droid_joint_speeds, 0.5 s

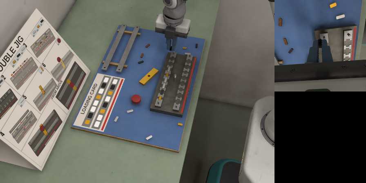R joints 24 22 113 0 44 66, 495 -190 79, 1 -1 -100, -100 -2 -1, 7. Torso joints 429. Camera 269 738 991, 23 -59 -77, -94 -33 -3

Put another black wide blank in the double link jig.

[-0.15, -0.03, 0.19, -0.01, -0.17, 0.08, 1.00, 0.000]
